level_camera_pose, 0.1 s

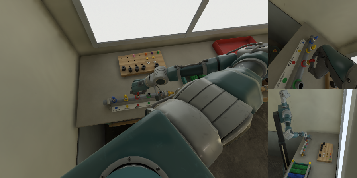R 24 633 248, -1 100 2, -100 0 -5, 1, tips 18 34 106, 18 57 108, 7 44 65, -10 41 58, -22 41 52. Base. Head -34 66. Camera 755, 0 91 41, 100 0 0
R506658312499600502400500495001t500500500i500500500m500500500r500500500l500500500 B500500500 E500500

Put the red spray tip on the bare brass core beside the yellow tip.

R506659312500600502400500495000t501503499i501496498
